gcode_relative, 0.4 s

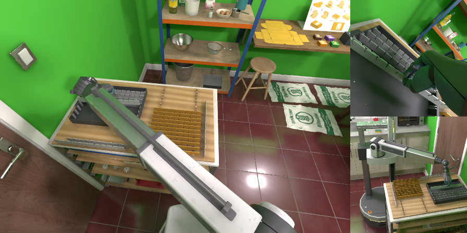R 579 667 978, 1 -3 -100, 100 7 1, 0, tips 15 41 122, 24 53 121, 7 54 122, -8 29 64, -17 31 57. Base. Head 10 53. Camera 26 187 1669, 59 11 -80, 18 -98 0

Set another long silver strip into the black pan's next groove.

G91 G1 X0.5 Y2.3 Z-8.8 A0.0 B0.0 C0.0 S0.4
